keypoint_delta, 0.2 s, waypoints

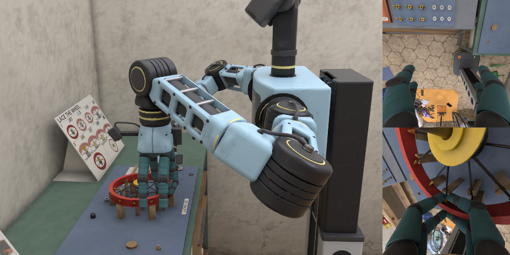R -97 596 1205, -6 84 -55, 33 53 78, 0, tips 18 -8 130, 19 8 130, -19 6 129, -19 -6 129. L -71 350 726, 0 100 0, 8 0 100, 112, tips 19 66 131, 19 -66 131, -19 -66 131, -19 66 131. Base. Camera 683, -1 30 95, 100 2 0

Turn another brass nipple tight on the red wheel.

R500500501499497496502502502t500501499i500497498m500498499r500502499 L500500499500500501500500501 B500500500
